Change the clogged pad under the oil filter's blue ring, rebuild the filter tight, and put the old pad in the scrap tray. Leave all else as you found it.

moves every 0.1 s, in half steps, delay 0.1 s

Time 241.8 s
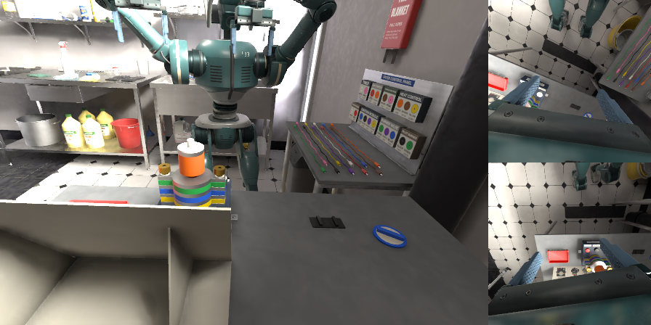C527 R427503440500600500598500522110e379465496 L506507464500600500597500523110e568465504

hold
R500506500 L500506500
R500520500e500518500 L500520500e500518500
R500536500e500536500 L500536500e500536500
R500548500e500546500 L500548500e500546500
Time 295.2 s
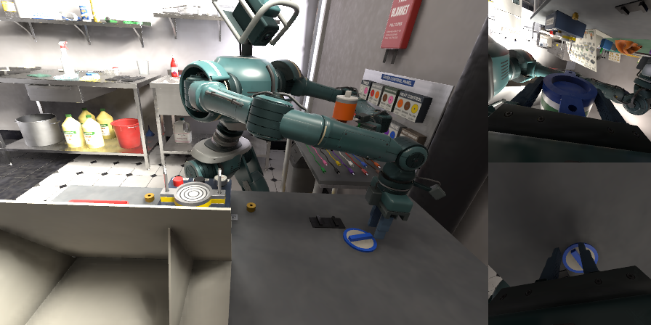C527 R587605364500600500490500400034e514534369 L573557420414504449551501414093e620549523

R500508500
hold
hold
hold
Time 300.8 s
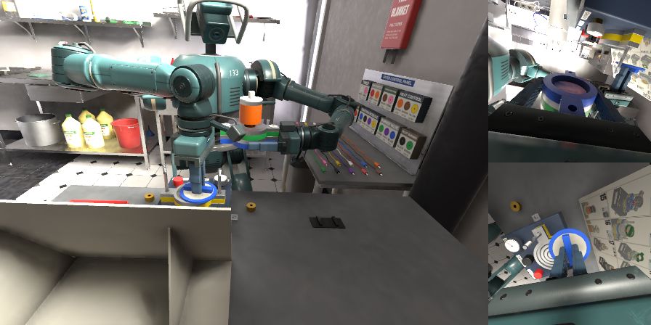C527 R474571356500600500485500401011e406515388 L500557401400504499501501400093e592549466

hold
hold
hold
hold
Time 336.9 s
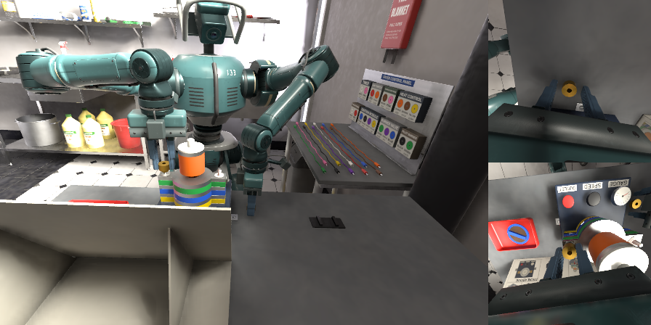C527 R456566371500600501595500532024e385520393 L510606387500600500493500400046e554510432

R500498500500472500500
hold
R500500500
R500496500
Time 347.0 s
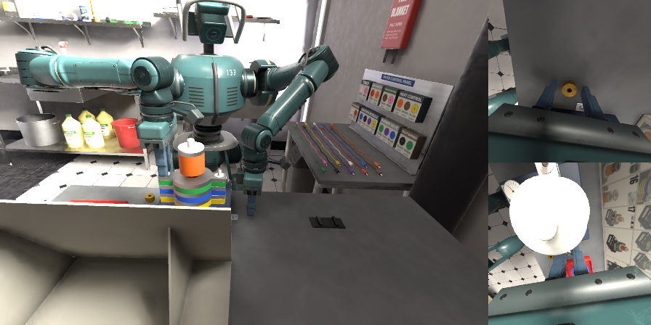C527 R456570370500600500501500400013e385518394 L509606387500600500493500400046e554510432

R499506501
R494506500
hold
hold
R500506500
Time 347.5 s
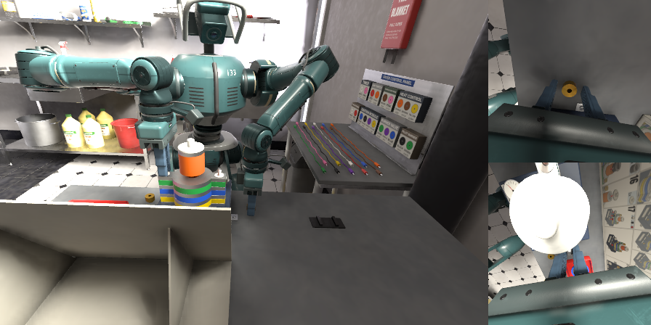C527 R456570370500600500501500400013e384519394 L510606387500600500493500400046e554510432

R500504500
R500494500
R500482500
R503470500
R501470501
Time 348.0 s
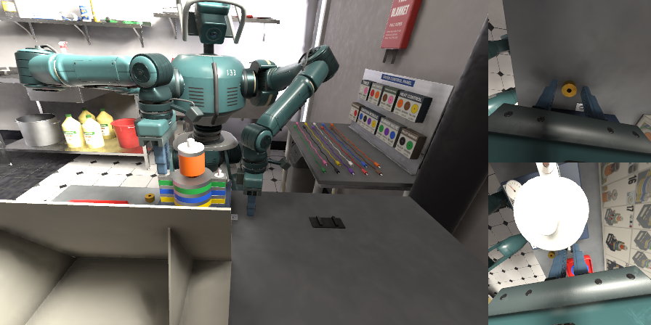C527 R456567370500600500501500400013e384517394 L509606387500600500493500400046e554510432

R501482501
hold
hold
R500500500500500500517
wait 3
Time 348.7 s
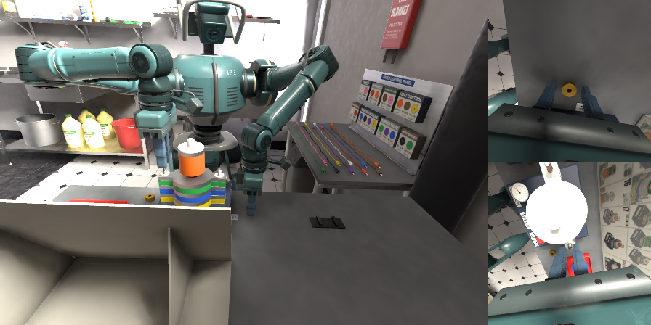C527 R456564370500600500501500400013e385516394 L510606387500600500493500400046e554510432

hold
hold
hold
hold
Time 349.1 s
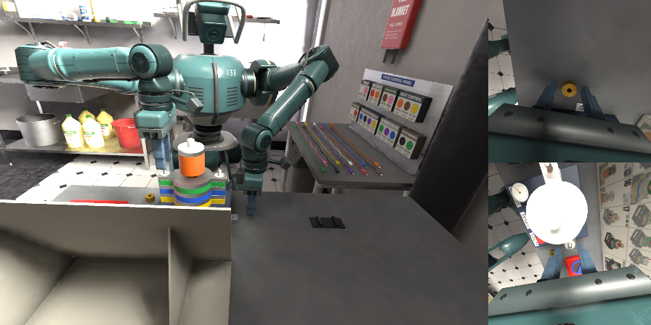C527 R456564370500600500501500400030e385516394 L510606387500600500493500400046e554510432

R500496500
R499480501
R493466507500498500500
R471484533500492500500
R444518561500484500500
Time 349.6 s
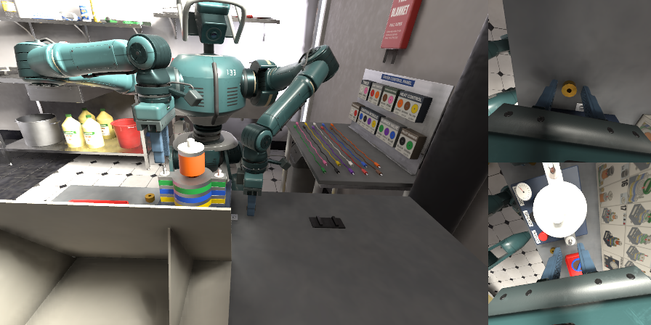C527 R452561375500600500505500400030e382515396 L510606387500600500493500400046e554510432

R428548576500478500500
R428562579500478500500e418530547
R439572569501482501500
R450580555501484501500
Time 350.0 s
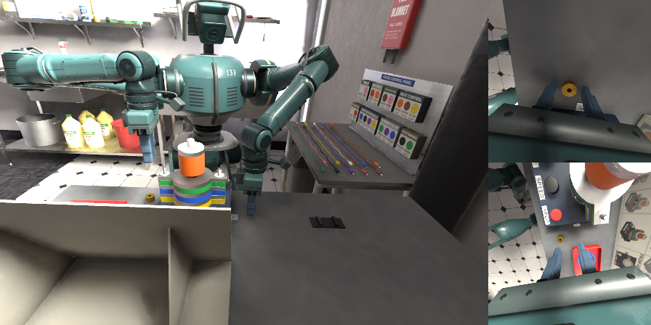C527 R439572388500600499518499402030e366521404 L510606387500600500493500400046e554510432

R466586537501490501500
R480584522500494500500
R490570510
R497554503
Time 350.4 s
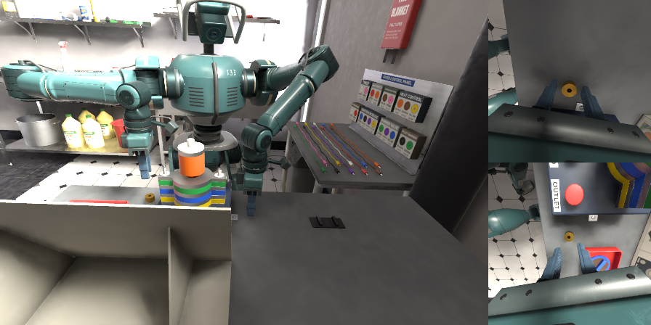C527 R434589394500600499524499403030e360529408 L510606387500600500493500400046e554510432

R500530500
hold
R500500500500500500500
R500498500
hold
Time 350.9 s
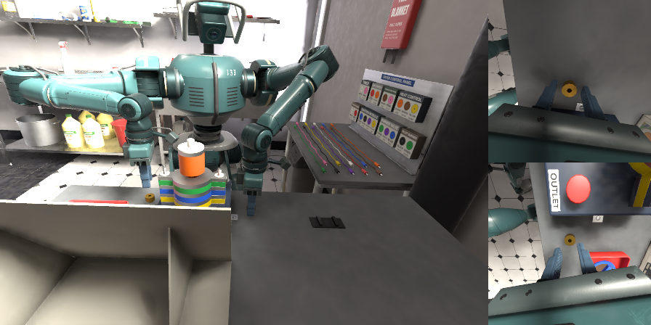C527 R434592394500600500523500403030e360530408 L510606387500600500493500400046e554510432

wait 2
R501518499500500500516
R501536499
R500548500
R500550500e504510496
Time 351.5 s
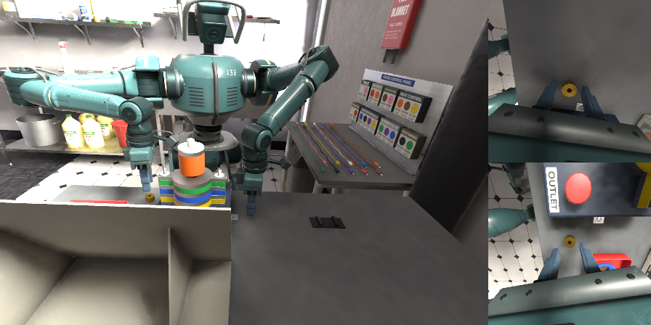C527 R434597394500600500523500403046e361532407 L510606387500600500493500400046e554510432

R500546500
R501536499
R500522500
hold
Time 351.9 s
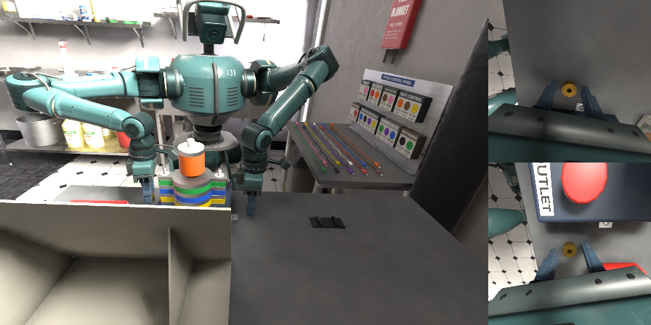C527 R434606394500600500524500403046e362534406 L510606387500600500493500400046e554510432

hold
hold
hold
R500500500500500500460
R500500500500500500460
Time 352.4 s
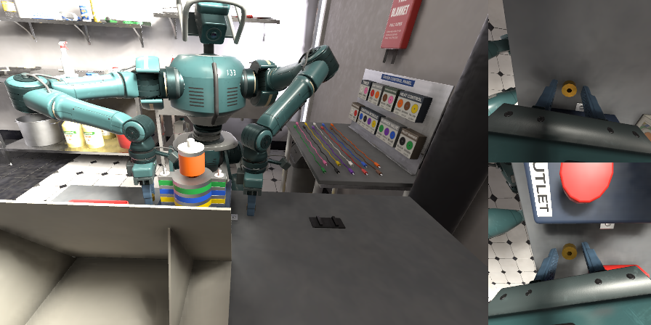C527 R434606394500600500524500403038e362534407 L510606387500600500493500400046e554510432

R500500500500500500460
R500500500500500500466
hold
hold
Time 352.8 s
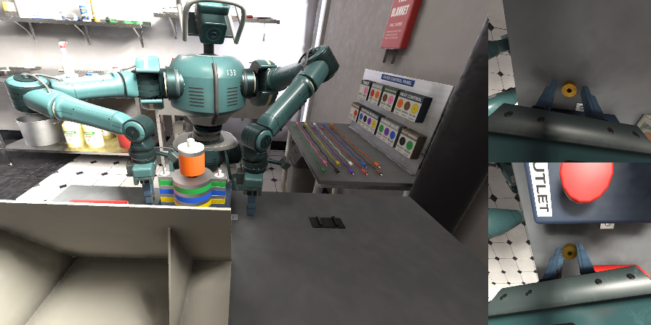C527 R434606394500600500524500403026e362534407 L510606387500600500493500400046e554510432

R500496500
R500480500
R500458500
R500434500
R503418500500502500500
